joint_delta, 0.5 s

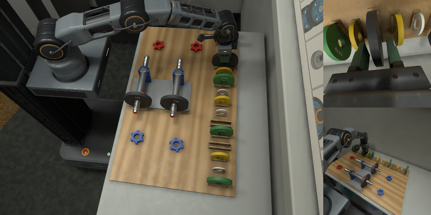R joints -13 71 42 -2 59 16, 699 141 105, 13 0 -99, 3 100 0, 38. Torso joints 541. Base. Camera 575 -585 1006, -12 45 -89, 99 12 -7

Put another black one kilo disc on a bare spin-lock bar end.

R500500499500500500462 B500500500
